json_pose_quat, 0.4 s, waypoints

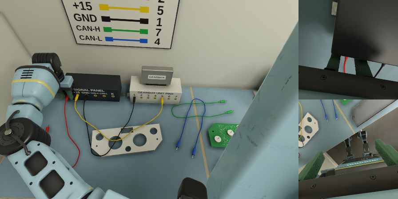R 364 29 438, 0 0 -100, 0 -100 0, 110. L 429 734 51, 1 0 -100, 34 -94 0, 28. Base. Camera 118 225 662, 58 18 -79, 36 -93 5
{"right": {"position": [0.364, 0.029, 0.438], "rotation": [0.000, -1.000, 0.000, 0.000], "gripper": 0.110}, "left": {"position": [0.429, 0.734, 0.051], "rotation": [0.000, 0.985, 0.174, 0.003], "gripper": 0.028}, "base": [0.000, 0.000, 0.000]}

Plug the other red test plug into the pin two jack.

{"right": {"position": [0.364, 0.028, 0.438]}, "left": {"position": [0.406, 0.734, 0.091], "rotation": [0.002, 0.984, 0.177, 0.004]}}
